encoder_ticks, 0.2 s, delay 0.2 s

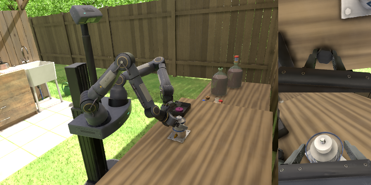R joints -30 54 -36 107 123 42 34, 580 -45 932, 60 54 -58, 67 -75 0, 100. L joints 21 66 52 98 104 -69 41, 473 89 865, 0 0 -100, -42 -91 0, 36. Torso joints 556. Base. Camera 753 -1051 1560, -36 85 -37, 93 36 -8
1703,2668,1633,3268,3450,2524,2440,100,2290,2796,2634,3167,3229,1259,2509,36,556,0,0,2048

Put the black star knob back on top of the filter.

1696,2584,1609,3344,3404,2529,2433,100,2279,2759,2663,3159,3273,1226,2495,28,556,0,0,2048
